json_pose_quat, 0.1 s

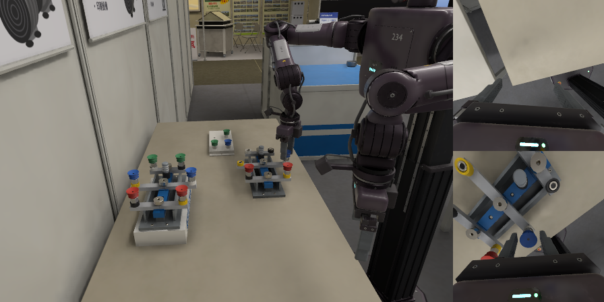R 350 -157 97, 0 0 -100, -75 -67 0, 47. L 436 383 190, 0 0 -100, -52 -86 0, 110. Base. Camera 798 792 609, -20 -88 -44, -97 23 -2
{"right": {"position": [0.350, -0.157, 0.097], "rotation": [0.001, 0.913, -0.408, 0.002], "gripper": 0.047}, "left": {"position": [0.436, 0.383, 0.190], "rotation": [0.000, 0.963, -0.269, 0.000], "gripper": 0.110}, "base": [0.000, 0.000, 0.000]}

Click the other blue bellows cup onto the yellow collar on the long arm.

{"right": {"position": [0.350, -0.157, 0.100]}}
